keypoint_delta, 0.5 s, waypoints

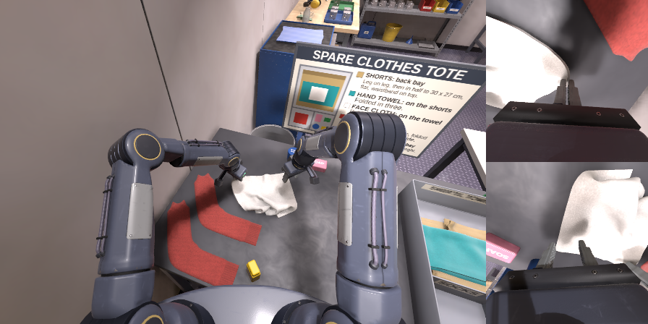R 196 712 538, -10 98 19, -89 0 -46, 45. L -31 744 567, 10 95 29, -81 -10 58, 4. Base. Head 0 49. Camera 783, 0 75 66, 100 0 0

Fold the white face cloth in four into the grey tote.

R518516557477500506501501474 L500500500504500497497499502 B500500500 E500499
